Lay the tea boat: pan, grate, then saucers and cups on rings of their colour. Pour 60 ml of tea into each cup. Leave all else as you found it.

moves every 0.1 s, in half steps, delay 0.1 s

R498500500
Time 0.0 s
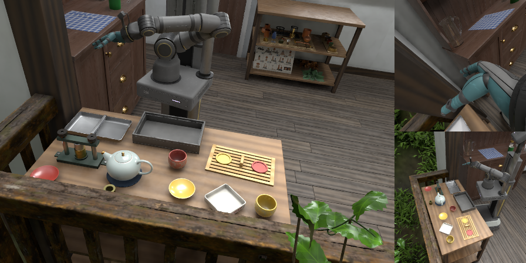C537 R411621537424539447457531585081t513490603i518589604m503590605e531600569

R498494500
R498482500e500482500
R498468500e500466500
R498464500e500458500
R498474500e500470500
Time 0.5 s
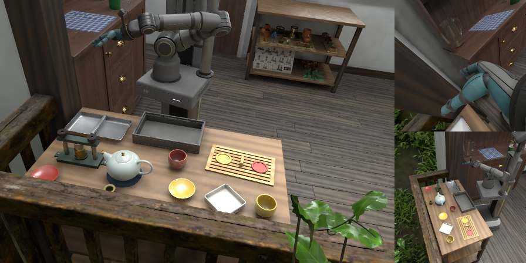C537 R411618537424539447457531585081t513490603i518589604m503590605e531597569

hold
hold
hold
B500501501
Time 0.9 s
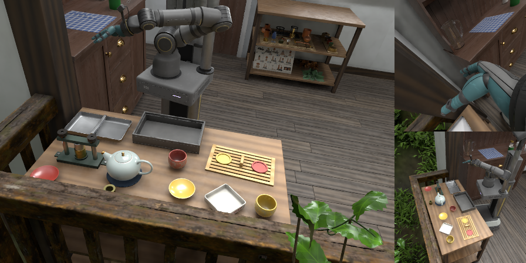C537 R411615538424539448457531585081t513490603i518589604m503590605e531594569

B497507505
B491518513
B483531522
B477543530
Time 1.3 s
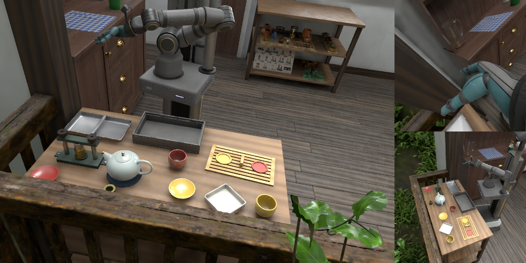C537 R417615536426539446455531584081t513490603i518589604m503590605e535594570

B473551536
B471555539
B470555539
B471552537
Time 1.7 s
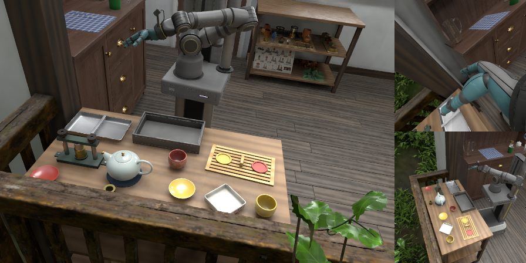C537 R448615533432539438446530579081t513490603i518589604m503590605e559594579

B475546533
B481537527
B487525518
B494511508
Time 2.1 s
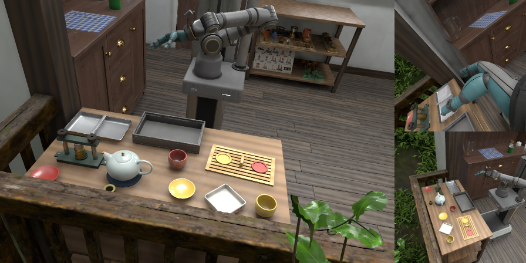C537 R474615533437539432440530574081t513490603i518589604m503590605e582594589

hold
hold
hold
hold
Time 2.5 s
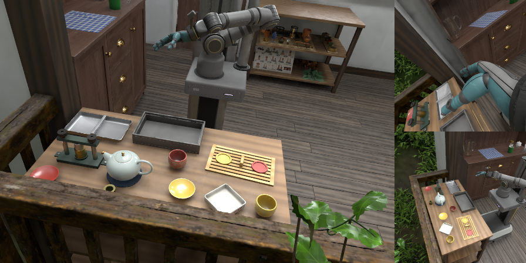C537 R475615533438539432439531573081t513490603i518589604m503590605e586594591

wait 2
Rt500499500i500501500
Rt500495498i500506497m500503498
Rt500488494i500514492m500510494
Rt499484490i500519488m500513492
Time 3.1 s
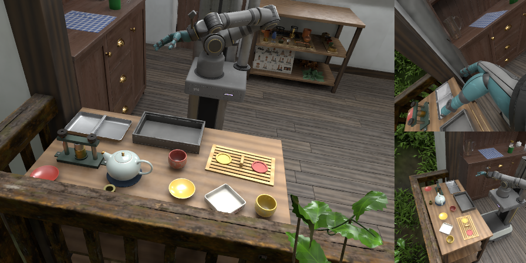C537 R476615533438539432439531573081t512487602i518591604m503591604e586594591

Rt499485488i500516488m500513491
Rt499490491i500512490m500512491
Ri500507493
Rt501498498i500503497m500505496
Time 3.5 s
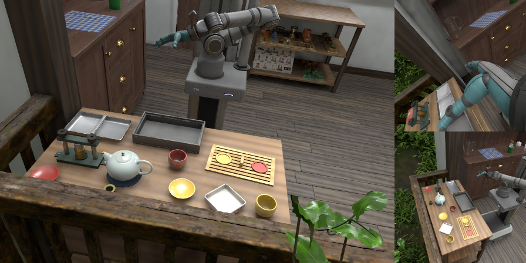C537 R476615533438539432439531573081t511470590i518609592m503607593e586594591

Ri500500499
R498498498t501504504i500491507m500494505
R498494498t500509508i500486510m500488509
R498488500t500511508i500487509m500488509
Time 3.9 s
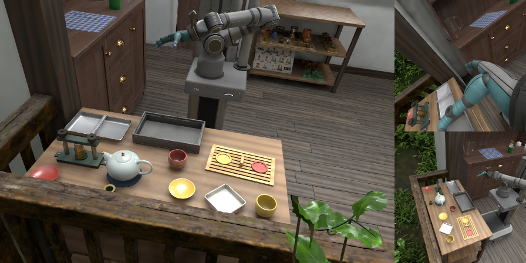C537 R476615533438539432439531573081t513471591i518606593m503607594e586594591

R498480500t500509506i500486508m500488508
R498476500i500488506m500488506
R498478498t500504502i500488505m500488504
R498486498t500505502i500490502m500488502
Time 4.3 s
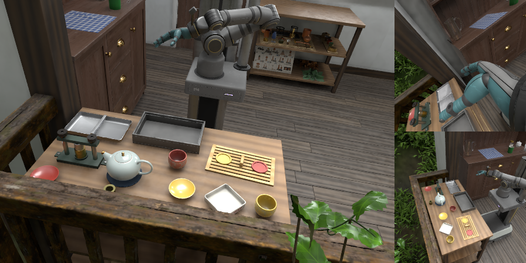C537 R476611533438539432439530573081t513482599i518589604m503591604e585593591

Rt500506503i500492501m500490501
R496498499t500507503i500490500m500488500
Rt500508503i500494500m500490500
Rt500510502i500495500m500495500
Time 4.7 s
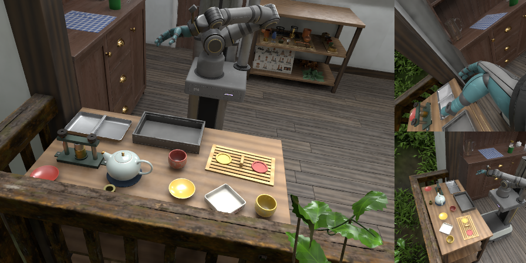C537 R475610533438539432439531573075t512489603i518577605m503577605e585593591

Rt500508501i500496500m500497500
Rt500510501
hold
R496500497t500506500
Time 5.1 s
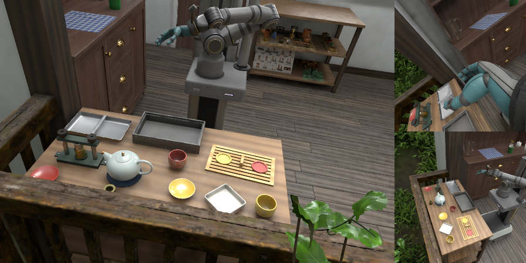C537 R475610533438539432439531573060t513500604i518572605m503573605e585593591

Rt500504500
Rt500499500
R498500498t500505500i500496500m500497500
Rt500502500i501500500m500499500
Rt500504500i500498500m500499500
Rt500501500i500502500m500501500
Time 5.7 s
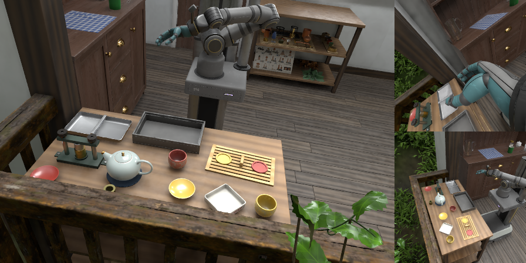C537 R475610533438539432439531573051t513507605i518570605m503571605e585593591

R498500498502498500500t500500499
R496498497508496501500t500499500
R493496495518490505500
R489494492531484509500
R485494490543476512500
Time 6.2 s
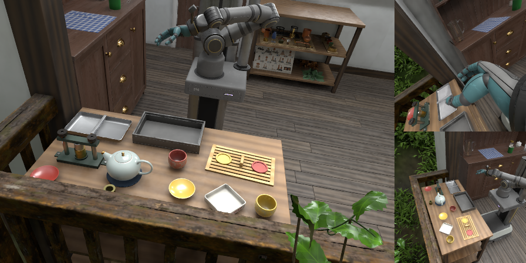C537 R475610533440542432436525573053t513506604i518572605m503572605e585592591

R482492487555470514500
R478490485566464518500e471460504
R475490480576458521500e463454503
R471490476585452525500e457452504
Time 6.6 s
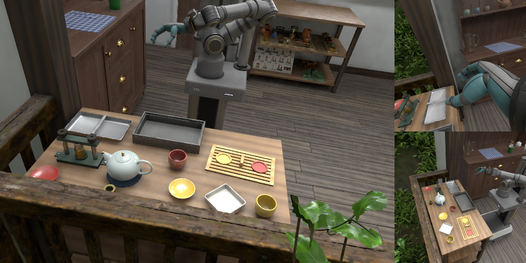C537 R472609531448561440422494562053t513506605i518572605m503572605e581587591

R468490473593444528500
R464484468597438528500
R461478464597434530500
R455470463592430532500
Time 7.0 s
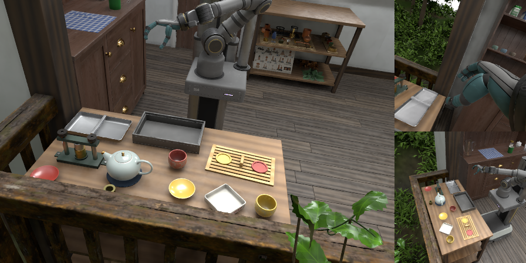C537 R467607526453581465412456516053t513506605i518572605m503572605e572578592

R445466462588428535500e411444517
R430468466587428539500e401446516
R416476467590430546500e392452506
R403490472595430552500e387462496
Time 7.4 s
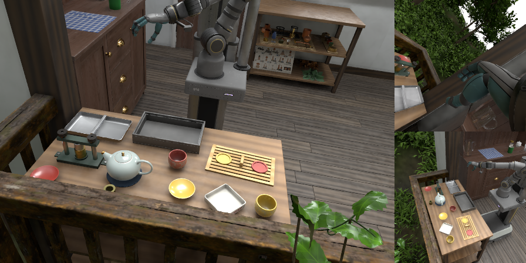C537 R456601521445583490430448450053t513506605i518572605m503572605e557567595

R393506472601430557500e385472483
R387524471606428562500e385482469
R383542469611428569500e389492456
R386558463617424574500
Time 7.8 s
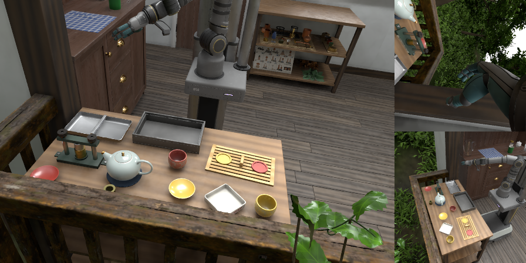C537 R436602516420559507478481404053t513506605i518572605m503572605e536561593

R395572460624422577500
R405584456628418579500e410522424
R420592452630412582500e424530414
R437600446632406582500e439538406
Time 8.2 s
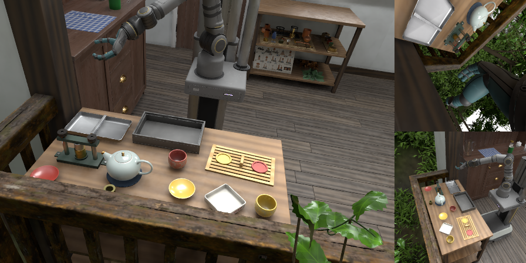C537 R416615509402515490517555418053t513506605i518572605m503572605e517563582

R455604447632402580500e451546406
R471610449630398576500e463554408
R486612456629394571500e475558411
R497610463626394567500e484560415
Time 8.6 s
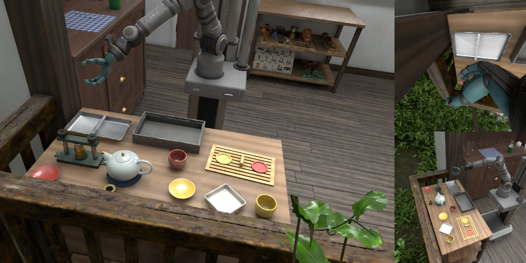C537 R409634498423501436504600497053t513506605i518572605m503572605e507571565

R506606471622394562500e496560419
R511598479617396558500e505560426
R514588490612400551500e512560433
R514574498605408544500e517558440
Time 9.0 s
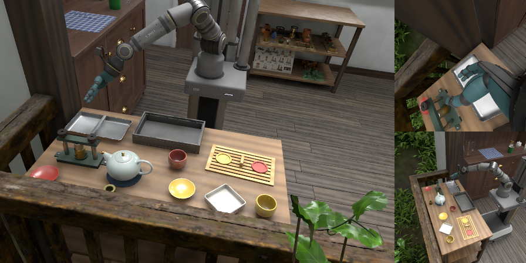C537 R412654492470542415451570552053t513506605i518572605m503572605e505582550

R514560504596416536500e520554448
R511548506586424531500e521550455
R509538507577434525500
R507528507568444522500
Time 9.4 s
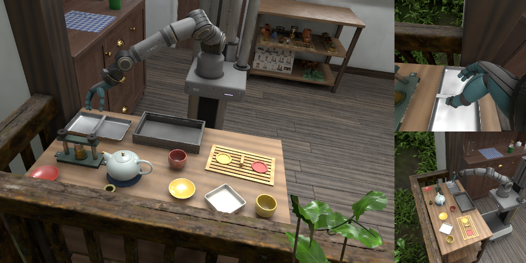C537 R415666494495583444413524543053t513506605i518572605m503572605e508592540

R505518507556454518500
R503512507544466515500e515526482
R503506505531476509500e514520486
R501504504518488505500
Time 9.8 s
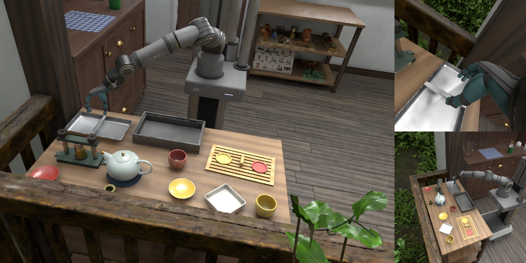C537 R416670496497597474402502522053t513506605i518572605m503572605e510597536

R500500500508494501500
hold
R500500500500500500500
hold
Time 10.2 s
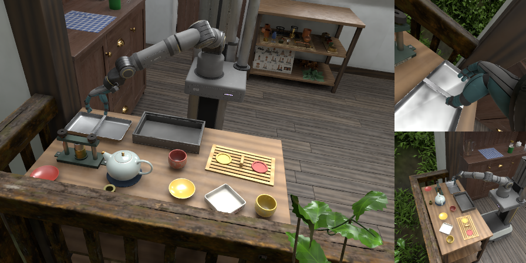C537 R416671497497598480402500518053t513506605i518572605m503572605e511599534

hold
R500506498t500504500i500496500m500496500
R501516496t500505500i500495500m500495500
R501534494i500495500m500495500e502526488
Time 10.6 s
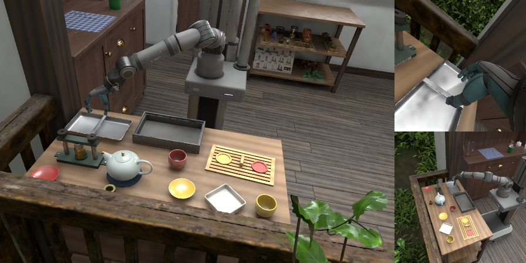C537 R416671497496598480402500518050t513508605i518570605m503570605e511599534

R503546492t500504500i500495500m500495500e502534486
R503554490t500504500i500495500m500495500
R501552490t500504500i500495500m500495500
R499542494t500504500i500495500m500495500
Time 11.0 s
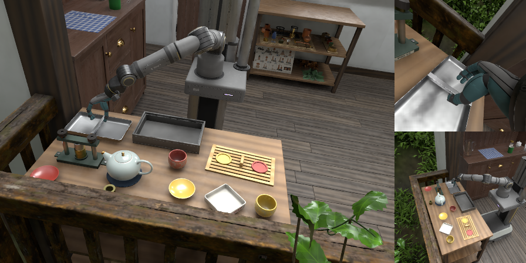C537 R416680495496598480402500518038t513513605i518564605m504564605e511605532

R499528496t500504500i500495500m500495500
R498514498t500504500i500495500m500495500
R500506498t500505500i500495500m500495500
Rt500505500i500495500m500495500
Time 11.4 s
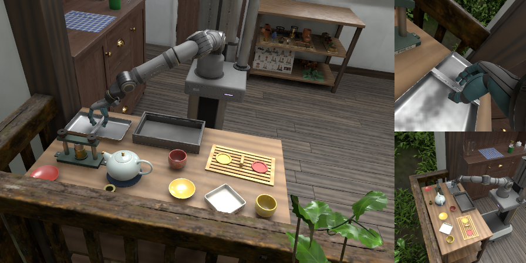C537 R416685494496598480402500518028t513517605i518558605m504557605e510608531

Rt500505500i500495500m500495500
Rt500505500i500495500m500495500
Rt500505500i500495500m500495500
Rt500505500i500495500m500495500
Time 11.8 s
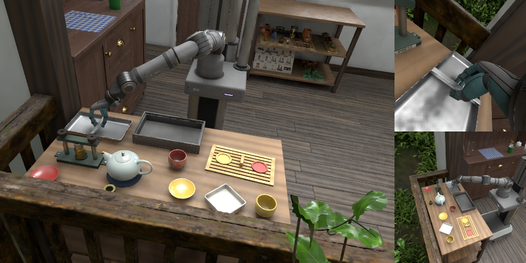C537 R416685494496598480402500518016t513523605i518552605m504551605e510609531

Rt500505500i500495500m500495500
Rt500505500i500494500m500499500
Rt500503499i500498499m500499499
Rt500509497i500495498m500497498
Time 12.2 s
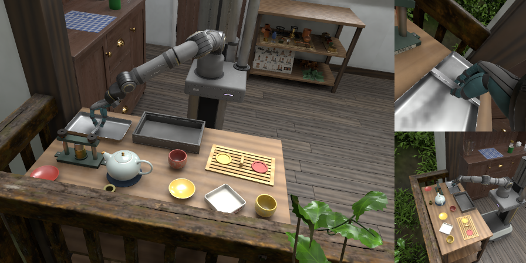C537 R416685494496598479402500518009t513526605i518547606m504548606e510609531

R500498500t501514495i499492496m500495498
R500494500t501516495i499491496m500495498
R500486500t501516495i499490496m500494498
R500474500
R500462500
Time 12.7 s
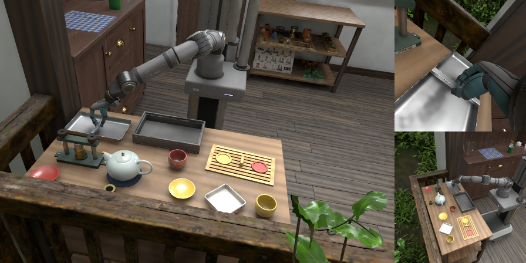C537 R416684494496598480402500518007t513528605i517547605m503548605e510608531

R500454500
R500454502
R500464502
R498474500
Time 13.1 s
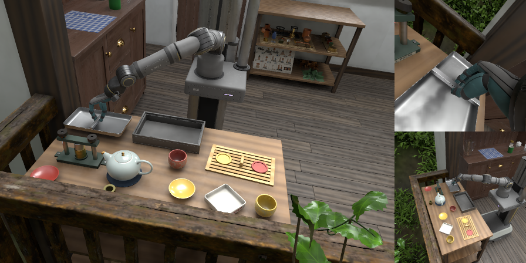C537 R416677494496598480402500518007t513528605i517547605m503548606e511605532

hold
hold
hold
hold
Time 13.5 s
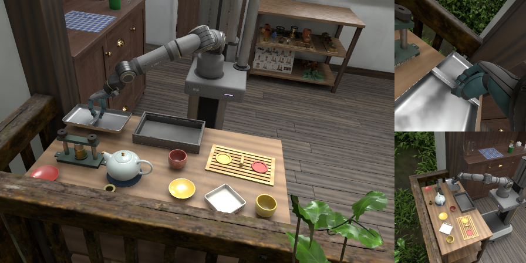C537 R416674494496598480402500518007t513528605i517547605m503548606e512603533

hold
R502498502
hold
hold
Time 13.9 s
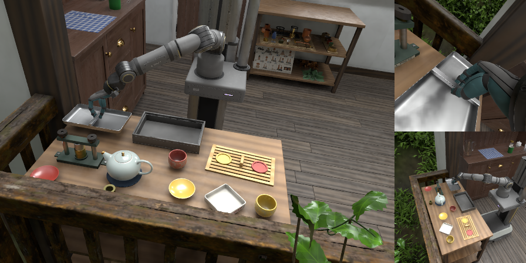C537 R416674494496598480402500518007t513528605i517547605m503548606e512603533

R502496500
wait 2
R500498500
hold
R500492500
R502484500
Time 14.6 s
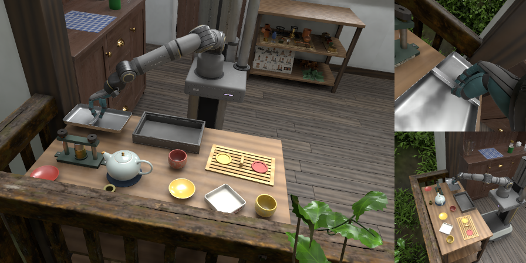C537 R417674494496598480402500518007t513528605i517547605m503548606e512603533

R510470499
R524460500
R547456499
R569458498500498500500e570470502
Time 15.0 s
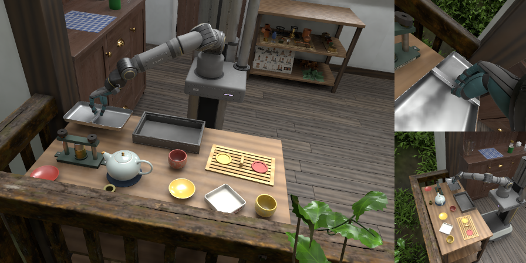C537 R418670494496598479402500518007t513528605i517547605m503548606e514601533

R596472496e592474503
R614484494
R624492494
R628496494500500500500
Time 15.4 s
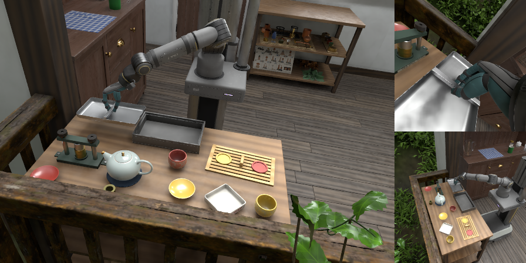C537 R434664493496598479401500517007t513528605i517547605m503548606e529595534

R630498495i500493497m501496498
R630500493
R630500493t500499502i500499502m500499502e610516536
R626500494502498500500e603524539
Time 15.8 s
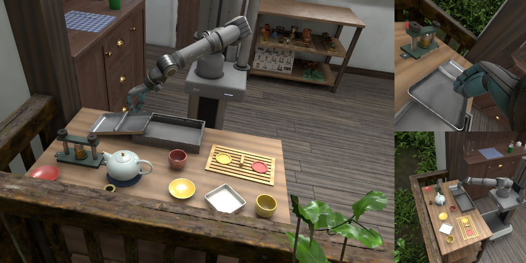C537 R457664492496598479401500517000t512536602i518542604m504543603e549593539

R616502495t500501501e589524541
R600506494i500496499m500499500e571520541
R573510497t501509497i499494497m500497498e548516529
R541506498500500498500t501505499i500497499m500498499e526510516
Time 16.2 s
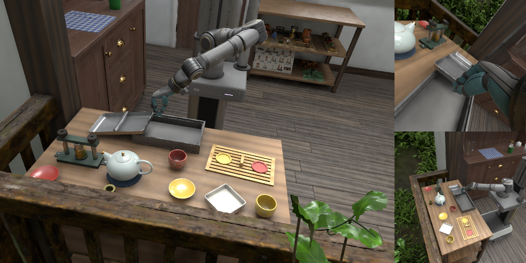C537 R478664491496598479401499516000t512534605i518542605m504542606e566597546

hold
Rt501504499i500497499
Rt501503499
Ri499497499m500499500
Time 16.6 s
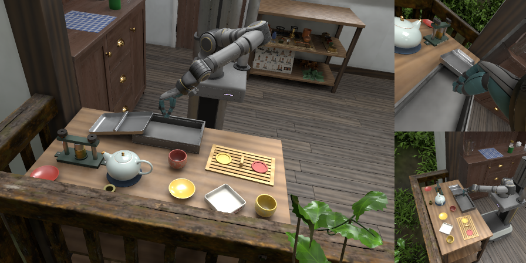C537 R484665490496598479401500516000t512535605i518542605m503541605e569598548

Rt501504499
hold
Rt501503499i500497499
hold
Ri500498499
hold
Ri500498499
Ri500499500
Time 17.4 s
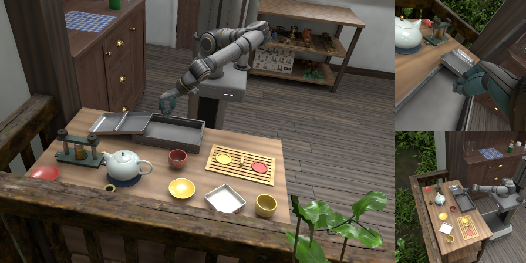C537 R484665490496598479401500516000t512534605i518540605m503541605e569598548

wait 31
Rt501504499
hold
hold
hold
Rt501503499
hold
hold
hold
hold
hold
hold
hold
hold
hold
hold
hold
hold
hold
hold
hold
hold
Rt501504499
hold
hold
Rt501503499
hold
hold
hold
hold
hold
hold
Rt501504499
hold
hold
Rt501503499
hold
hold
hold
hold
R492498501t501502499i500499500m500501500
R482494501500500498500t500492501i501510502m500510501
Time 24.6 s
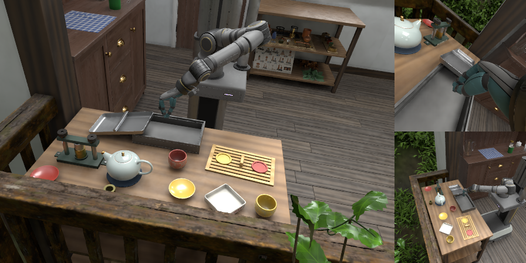C537 R484665490496598479401500516000t512534604i518542605m503541605e569598548

R461490504499502494500t500478501i501525502m499527502
R443488506499502492500t501474500i500526500m500527500
R418490508498502488500i499521499
R398492509498502486500i499512497m501509498
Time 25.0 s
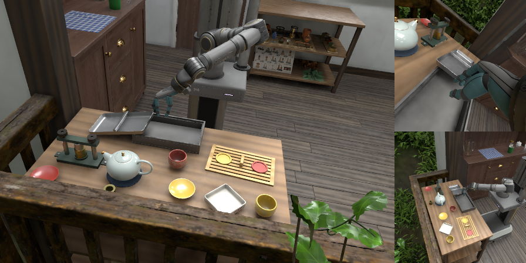C537 R478664491499598479401503517032t512517606i519560609m503563607e564596546

R381500511499502482500
R375504512499502482500t500498500i500503499
R377510512497502481500m500501500
R383510513496502483500
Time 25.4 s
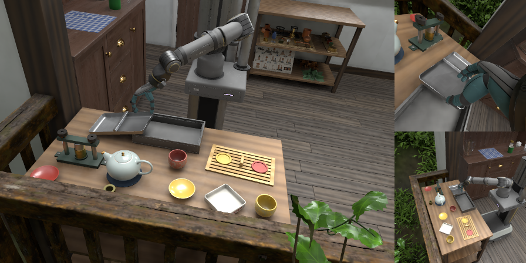C537 R459663493509597478402513518052t513507605i518572606m504572605e545591539

R399510512496502485500
R418508510498502488500
R445506506499502492500
R463502503499502494500
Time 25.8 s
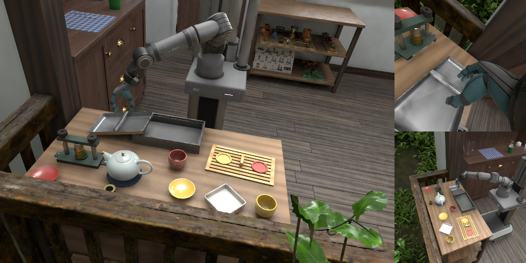C537 R441665495518595476405523519053t513507605i518572605m504572605e525592536

R484502502
hold
hold
hold
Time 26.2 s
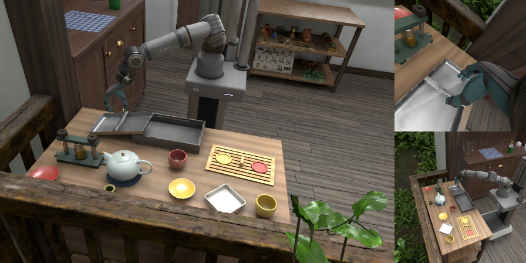C537 R436666495521595476405526520053t513507605i518572605m504572605e520593536

R500504498t500502500i500498500m500497500
R503514496t500505500i500496500m500495500
R505528493i500496500m500495500
R507540491t500504500i500495500m500495500
R510546489t500504500i500495500m500495500
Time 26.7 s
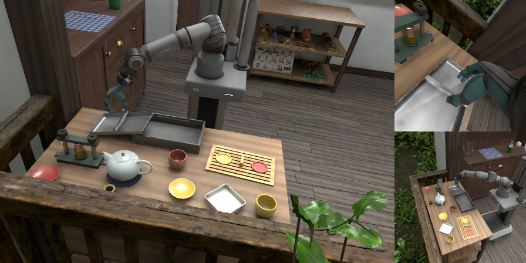C537 R437668495521595476405526520046t513510605i518569605m504568605e520594535

R510546487t500504500i500495500m500495500
R507536491t500504500i500495500m500495500
R505526493t500504500i500495500m500495500
Rt500504500i500494500m500495500
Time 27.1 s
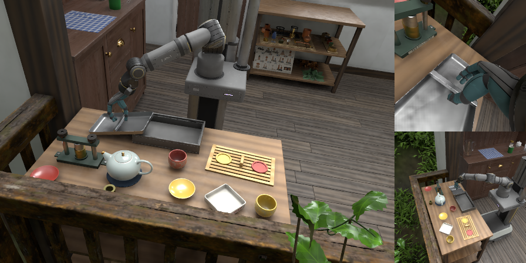C537 R438676493521595476405526520035t513514605i518563606m504562605e520598533

Rt500505500i500494500m500495500
R500500500t500505500i500494500m500495500
Rt500505500i500494500m500495500
Rt500505500i500494500m500495500
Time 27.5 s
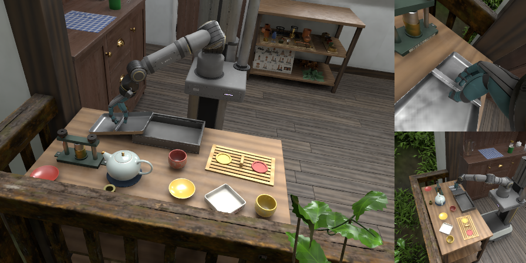C537 R439678492521595476405526520024t513519605i518556606m504556605e520598533

Rt499505500i500494500m500495500
Rt499505500i500494500m500495500
Rt500506500i500494500m500495500
Rt500506500i500493500m500494500
